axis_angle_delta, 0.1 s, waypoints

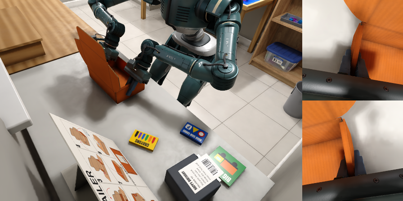R 480 -114 22, 54 -1 -84, -2 -100 0, 9. L 484 111 38, 57 -2 -82, -1 -100 1, 10. Base. Camera 861 637 653, -49 -49 -72, -74 67 5

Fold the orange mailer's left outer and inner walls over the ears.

right position: 0.1 -0.1 -0.2; rotation: 0.51 -0.86 -0.01 0.6; gripper: 0.8
left position: 0.0 0.1 -0.7; rotation: 0.63 0.74 0.25 1.1; gripper: 0.8
base: 0.0 0.0 0.0
